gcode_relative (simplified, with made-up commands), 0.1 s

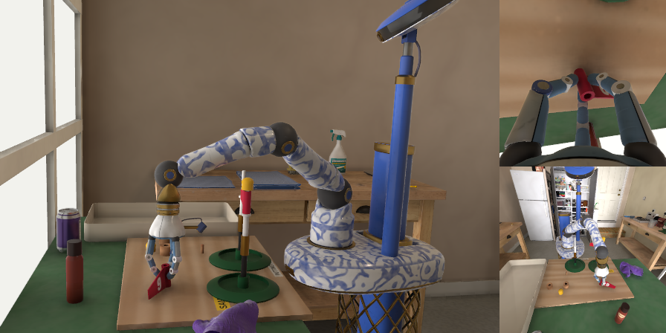R 641 146 54, 4 14 -99, 61 78 13, 18, tips 0 -17 148, 15 9 148, -14 8 148. Base. Camera 905 1341 521, -37 -92 -15, -93 37 4

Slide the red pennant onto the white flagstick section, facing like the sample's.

G91 G1 X0.0 Y0.0 Z0.0 A0.0 B0.0 C0.0 S1.0
M100 (thumb) 0.0 4.5 -3.1
M100 (index) -6.4 -3.3 -3.7
M100 (middle) 5.9 -3.2 -4.1
